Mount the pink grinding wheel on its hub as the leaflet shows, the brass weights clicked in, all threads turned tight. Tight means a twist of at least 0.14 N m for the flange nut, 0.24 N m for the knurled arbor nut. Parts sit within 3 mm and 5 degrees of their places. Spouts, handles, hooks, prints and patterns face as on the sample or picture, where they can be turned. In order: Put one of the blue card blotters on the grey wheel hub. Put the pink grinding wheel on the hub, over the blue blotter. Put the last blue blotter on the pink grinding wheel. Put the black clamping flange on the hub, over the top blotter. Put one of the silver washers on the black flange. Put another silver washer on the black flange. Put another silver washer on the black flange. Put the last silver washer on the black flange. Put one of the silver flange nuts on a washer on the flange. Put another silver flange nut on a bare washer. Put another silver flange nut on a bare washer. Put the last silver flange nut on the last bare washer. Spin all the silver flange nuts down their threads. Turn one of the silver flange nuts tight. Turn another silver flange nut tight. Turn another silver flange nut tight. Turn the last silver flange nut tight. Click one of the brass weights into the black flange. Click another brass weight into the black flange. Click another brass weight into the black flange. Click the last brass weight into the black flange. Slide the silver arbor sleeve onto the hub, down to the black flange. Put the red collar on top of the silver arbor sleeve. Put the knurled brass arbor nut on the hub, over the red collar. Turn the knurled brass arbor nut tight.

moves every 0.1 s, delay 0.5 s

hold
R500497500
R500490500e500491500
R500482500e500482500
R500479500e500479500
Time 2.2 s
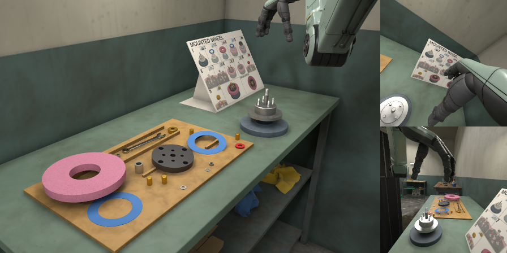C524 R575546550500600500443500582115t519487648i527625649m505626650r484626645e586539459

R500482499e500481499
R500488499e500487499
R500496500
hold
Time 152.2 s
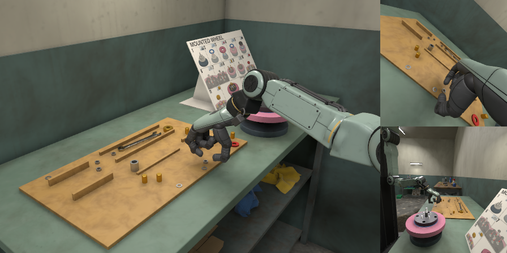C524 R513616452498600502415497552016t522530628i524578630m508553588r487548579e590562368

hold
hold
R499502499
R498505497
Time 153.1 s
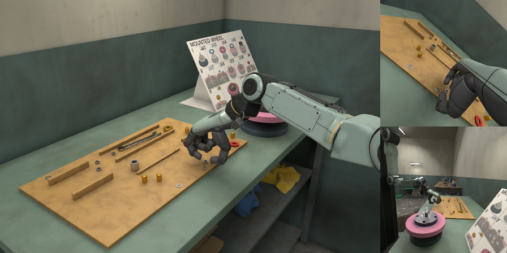C524 R513617452498600502414497551012t522534628i523579630m508552589r487548580e590562368

hold
hold
R500501500
hold
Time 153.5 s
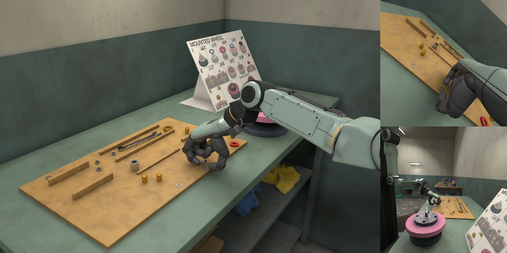C524 R512621450498600501414497551012t522534628i523579630m508552589r487548580e590562367

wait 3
R501501500500500501500
hold
R500501500500501501500
R500501500i499500501
R500501500500500500500t500499501
hold
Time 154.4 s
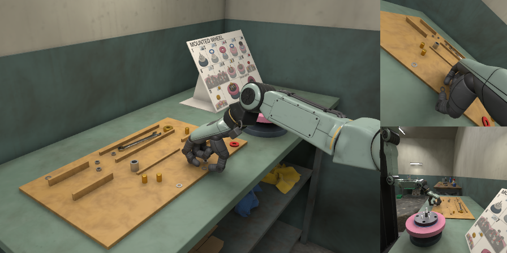C524 R512622450497600502414497551012t522534628i523579630m508552589r487548580e590562367

hold
Rt500503500i500497500
Rt500504500i501495500
Rt500504500
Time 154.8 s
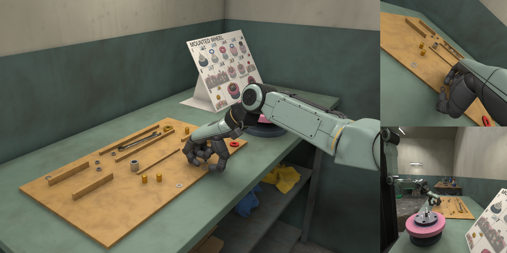C524 R512622450496600502415496552012t522534628i523579630m508552589r487548580e591562367

Ri501495500
Rt500502500i500496500
Ri500496500
Rt500502500i500496500
Rt500503501i501496501
Rt500503501i500496501
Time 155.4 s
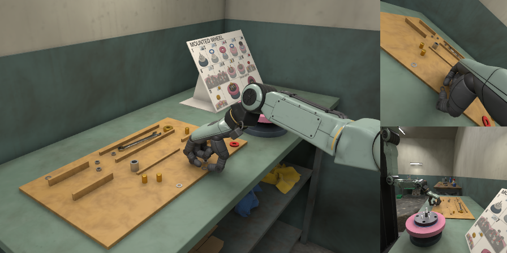C524 R512622450496600502415496552007t522537628i524574630m508552589r487548580e591562367

Rt500504500i500496500
Rt500500499i500499499
Rt501503498i501497498m500500498r500500498
Rm500499496r500500496
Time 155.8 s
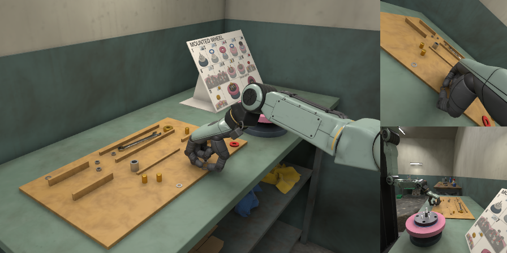C524 R512622450496600502415496552003t522539628i524569630m508552589r487548580e591562367

Rt500504499i500496499
Rm500500496r500500496
Rm500500496r500500497
Rm500500496r500500497
